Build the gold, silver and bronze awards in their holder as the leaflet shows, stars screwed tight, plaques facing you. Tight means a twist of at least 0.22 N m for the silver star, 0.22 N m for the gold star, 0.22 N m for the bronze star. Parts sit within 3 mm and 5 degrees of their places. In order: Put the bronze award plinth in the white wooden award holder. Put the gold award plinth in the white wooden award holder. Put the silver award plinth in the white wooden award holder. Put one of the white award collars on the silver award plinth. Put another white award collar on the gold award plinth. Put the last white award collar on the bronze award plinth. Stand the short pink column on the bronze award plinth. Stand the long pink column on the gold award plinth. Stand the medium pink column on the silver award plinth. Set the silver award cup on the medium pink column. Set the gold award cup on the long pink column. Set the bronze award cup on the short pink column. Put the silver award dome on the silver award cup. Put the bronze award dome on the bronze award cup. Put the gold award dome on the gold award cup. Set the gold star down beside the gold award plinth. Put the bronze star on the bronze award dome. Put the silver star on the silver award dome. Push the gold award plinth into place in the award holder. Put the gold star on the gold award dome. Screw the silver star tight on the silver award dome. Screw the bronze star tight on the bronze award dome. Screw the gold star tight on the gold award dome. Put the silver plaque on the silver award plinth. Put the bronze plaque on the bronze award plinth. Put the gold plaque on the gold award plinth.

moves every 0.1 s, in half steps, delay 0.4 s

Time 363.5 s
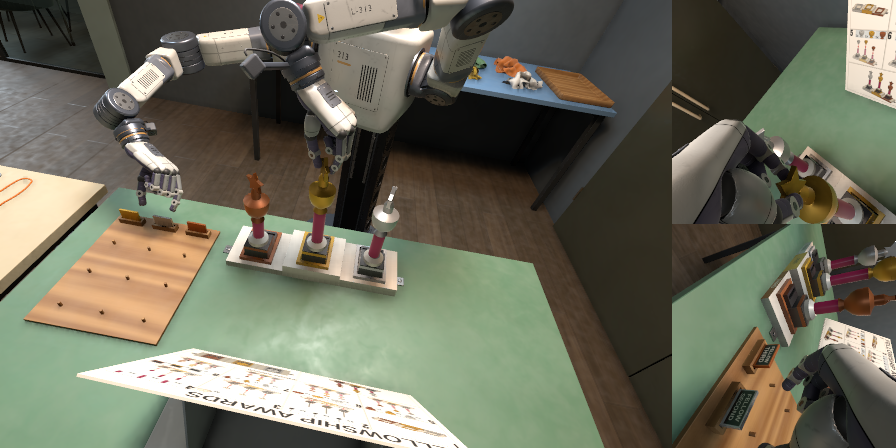C544 R411636396492582443599500486038t515510624i515583626m506544574r490540566l479539559e401587503 L506584375500600500418500557002t516465624i515439625m506457574r490460566l479461559e563518409

L500498500501618501500t502481492i503520491m500500497r500500497l500500498
L500498500501618501500t503478490i502523489m500500497l500499498e605558478
L500498500501614501500t504474487i502526486m500500497r500499497l500499498
L501496499499608501500t506471485i501527484m500500497l500499498
L500496497500604503500t508471485
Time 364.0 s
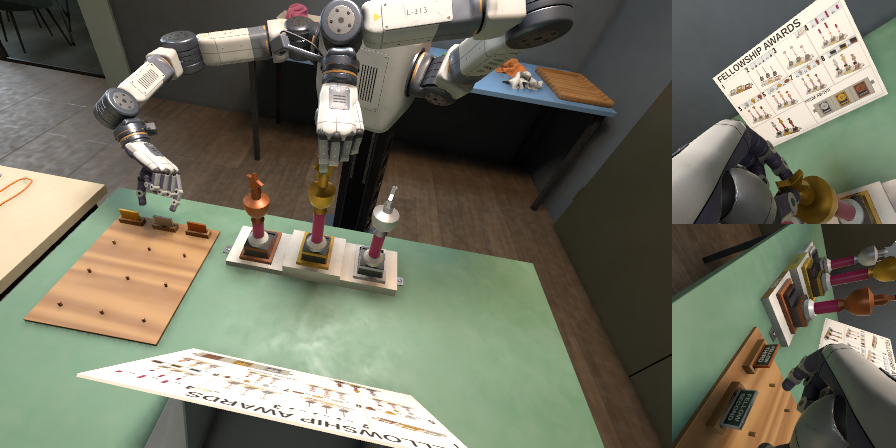C544 R411636396492582443599500485038t515510624i515583626m506544574r490540566l479539559e401587503 L505584375500600500504500600000t515461622i518443624m506457569r490460561l479460555e589520405

L500496497501602501500t509468484i504529484m500499498r499499499l500499499e528598463
L500496497501604501500t505482493i502517493m500499500r500499500e501618452
L500498497501610501500t500498499i500502499m500500501r500500501l500500501
L501492499501592501500t500502500i501498500r500501501l500501501
L500476500503540500500t500503500i501497500
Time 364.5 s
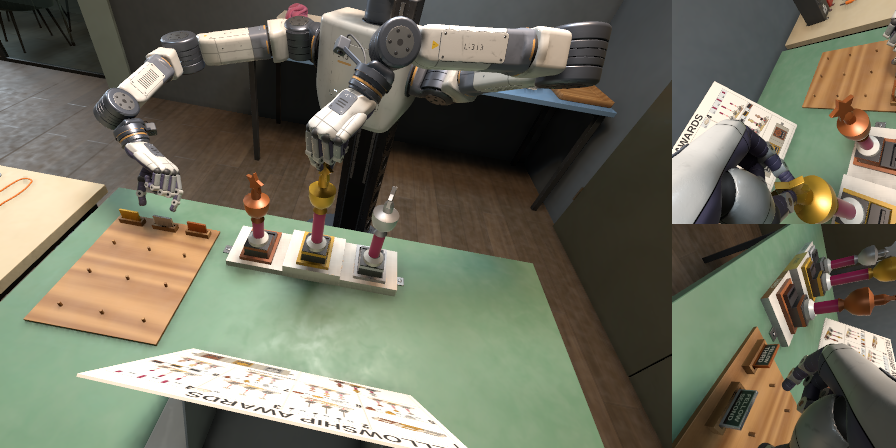C544 R411636396492582443599500485038t515510624i515583626m506544574r490540566l479539559e401587503 L505584375501600500583499556000t512461622i517445623m506456564r490459557l478459552e608536399

L500468503503482500500i501499499
L500476503501432499500
L501492501500406500500i500502499
L500500500500392500500t500503500i499500501m500501502r500500501l501500501
L499500501501390501500t501505501i499497502m500501506r500500503l501501504
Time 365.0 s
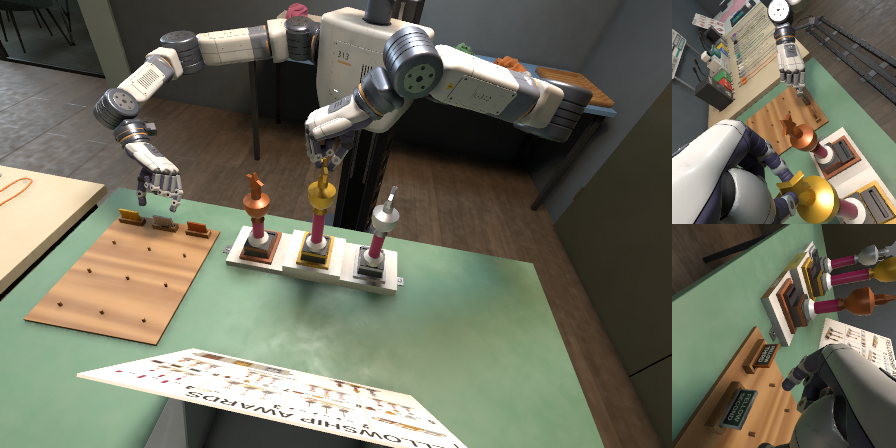C544 R411636395492582444599500485038t515510624i515583626m506544574r490540566l479539559e401587503 L506583375500600499599500488001t513464623i517441624m506456565r490460558l478459552e605553392

L497500500500386500500m500500502e466436516
L497500500500380500500i499497501m500500502r500500504l500501504
L497500500499376499500t501502501i499498500m500500502r500500504e415428515
L499500501499374499500i499498500m500501504l500501502
L500500500499374499500t501501501r500500502l500500502e386436522
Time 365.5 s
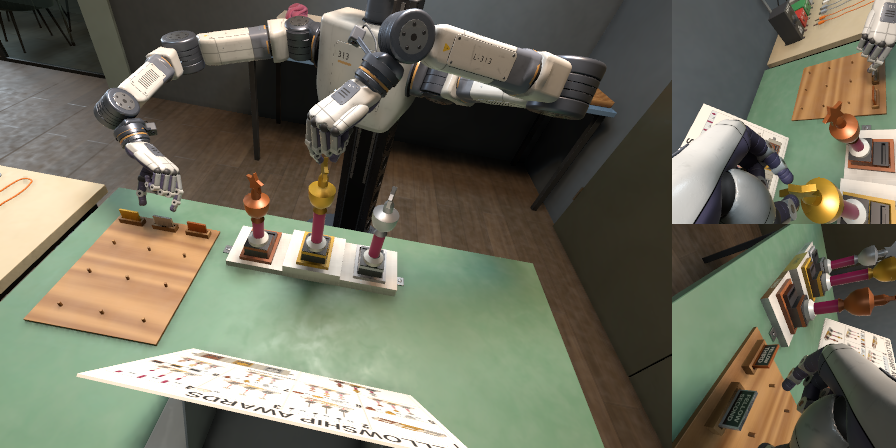C544 R411636396492582443599500486038t515510624i515583626m506544574r490540566l479539559e401587503 L506580375500600501582499557004t513467623i517440624m506457567r490460559l479459554e608544395

L500502500501374499500i499499500m500500502r500500502e383448525
L500500500501372499500m500499502e379452535
L500500500501372499500l501500501e380460539
L499500501500372497500m500499502
L499500501501374499500e400508517
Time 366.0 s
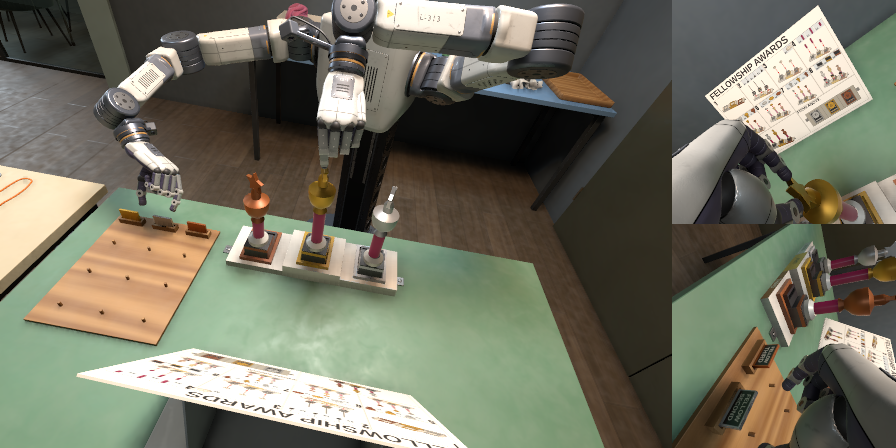C544 R411636396492582443599500485038t515510624i515583626m506544574r490540566l479539559e401587503 L505580375499600500496500600009t514471624i516436625m506458571r490460564l478461558e589529399

L499514501501398499500
L500530500501432499500t500496500i500502500
L501530501501494499500t501494500i501504500
L501516501500558500500t501494500i501505500e533488500
L501502501500604500500t500494500i500505500e564472500
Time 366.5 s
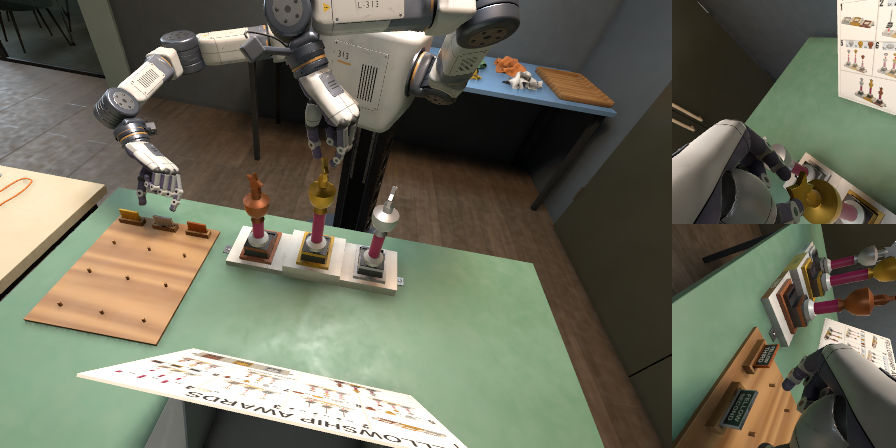C544 R411636396492582443599500485038t515510624i515583626m506544574r490540566l479539559e401587503 L505579375499600499411499546010t514471625i515435625m506457574r490460566l479461560e563522406

L501498501500618500500t500495500i500504500
L501498501500622500500t500491497i501509497l500500499
L500500500500620500500t501476490i505523490m500500497r500500497l500500497e605500489
L500500500500620500500t503465481i507535481
L500498500500620500500t504465480i504534480m500500497r500500497l501500497e615526485
